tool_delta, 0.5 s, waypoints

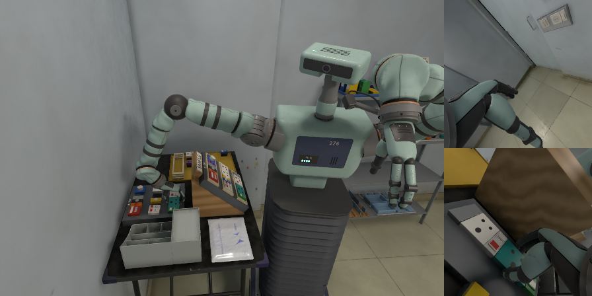R -202 736 884, 0 100 0, 99 0 11, 38, tips 13 12 105, 19 63 105, 3 63 105. L 301 281 388, 0 100 0, 12 0 99, 81, tips 13 10 103, 18 -89 104, 3 -90 105. Base. Camera 783, 0 47 88, 100 -1 0

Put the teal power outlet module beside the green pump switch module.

R500499500500500500503t500498500i500501500m500501500 L500500500 B500500500
